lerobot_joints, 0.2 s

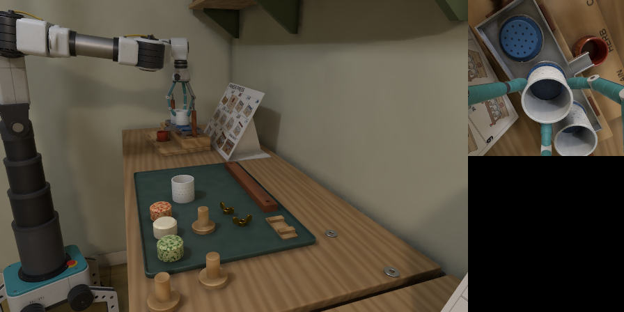R joints 82 27 -81 87 82 -94 -48, 646 -91 139, 0 1 -100, -30 95 1, 59, tips 0 -34 199, 31 19 199, -32 19 199. Torso joints 431. Base. Camera -89 -1382 426, 60 74 -32, 78 -63 1
{"j1.pos": 81.5, "j2.pos": 26.6, "j3.pos": -81.0, "j4.pos": 87.1, "j5.pos": 81.7, "j6.pos": -94.2, "j7.pos": -48.0, "grip.pos": 34, "thumb_x.pos": 0.0, "thumb_y.pos": -34.1, "thumb_z.pos": 198.9, "index_x.pos": 31.2, "index_y.pos": 19.3, "index_z.pos": 199.2, "middle_x.pos": -31.5, "middle_y.pos": 18.8, "middle_z.pos": 199.3, "t1.pos": 430.8, "forward.pos": 0.0, "left.pos": 0.0, "turn_left.pos": 0.0}

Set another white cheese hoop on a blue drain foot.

{"j1.pos": 80.9, "j2.pos": 26.6, "j3.pos": -81.2, "j4.pos": 86.9, "j5.pos": 81.2, "j6.pos": -93.6, "j7.pos": -48.2, "grip.pos": 25, "thumb_x.pos": 0.0, "thumb_y.pos": -21.9, "thumb_z.pos": 196.5, "index_x.pos": 12.1, "index_y.pos": 9.2, "index_z.pos": 194.8, "middle_x.pos": -12.9, "middle_y.pos": 8.6, "middle_z.pos": 195.1, "t1.pos": 430.8, "forward.pos": 0.1, "left.pos": -0.1, "turn_left.pos": 0.0}
